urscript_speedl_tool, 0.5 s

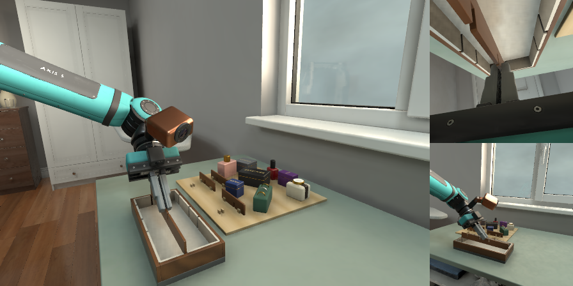R -108 225 432, 32 71 -63, 89 0 46, 3. Camera 297, -1 23 97, 100 3 0

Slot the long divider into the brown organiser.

speedl(in_tool([0.020, 0.000, 0.018, 0.01, -0.01, -0.01]), a=5)
rq_move(255)
